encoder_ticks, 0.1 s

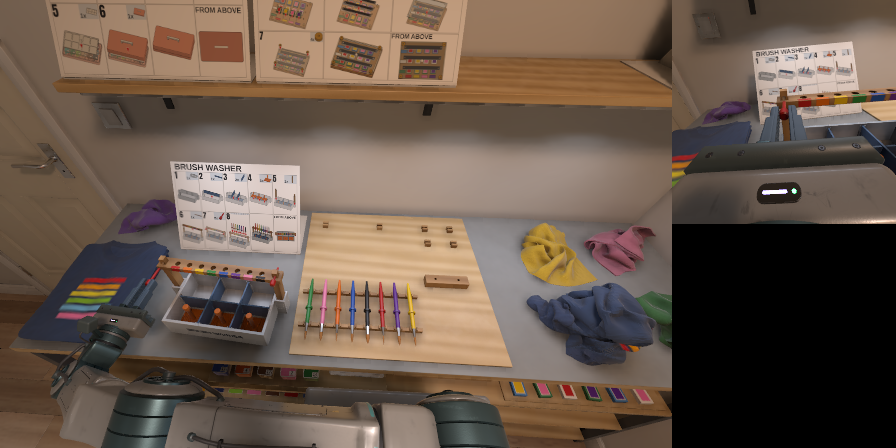R joints -91 80 -22 52 -72 78 130, 380 640 175, 100 -10 0, -10 -100 0, 12. Torso joints 610. Base. Camera 4 154 802, 69 3 -72, 5 -100 0
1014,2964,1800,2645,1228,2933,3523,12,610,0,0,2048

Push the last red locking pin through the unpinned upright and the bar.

1016,2968,1797,2642,1226,2933,3525,0,610,0,0,2048
